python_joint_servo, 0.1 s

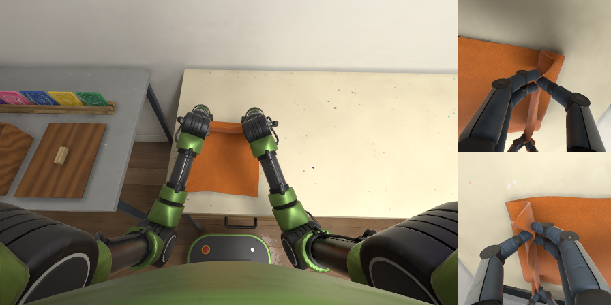R joints -21 3 106 -23 -60 -153, 570 -91 861, 24 -1 -97, -97 7 -24, 0, tips 0 -13 143, 12 2 145, -12 2 146. L joints -18 3 105 -17 -57 -160, 582 101 862, 24 0 -97, 97 0 24, 0, tips 0 13 143, 12 0 145, -12 -1 145. Torso joints 618. Base. Head 0 63. Camera 96 0 1603, 45 0 -89, 0 -100 0
right.servo_j([-0.360, 0.046, 1.853, -0.398, -1.039, -2.668])
right.gripper.move(0.000)
right.move_thumb(0.000, -0.013, 0.143)
right.move_index(0.012, 0.002, 0.145)
right.move_middle(-0.012, 0.002, 0.146)
left.servo_j([-0.308, 0.058, 1.841, -0.295, -0.996, -2.794])
left.gripper.move(0.000)
left.move_thumb(0.000, 0.013, 0.143)
left.move_index(0.012, 0.000, 0.145)
left.move_middle(-0.012, -0.001, 0.145)
torso.move(0.618)
base.move(0.000, 0.000, 0.000)
head.move(0.001, 1.100)

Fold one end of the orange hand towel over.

right.servo_j([-0.384, -0.012, 1.867, -0.444, -0.998, -2.609])
right.move_thumb(0.000, 0.014, 0.128)
right.move_index(0.012, -0.019, 0.132)
right.move_middle(-0.012, -0.021, 0.132)
left.servo_j([-0.319, -0.001, 1.856, -0.314, -0.949, -2.768])
left.move_thumb(0.000, -0.012, 0.129)
left.move_index(0.012, 0.020, 0.133)
left.move_middle(-0.012, 0.020, 0.132)
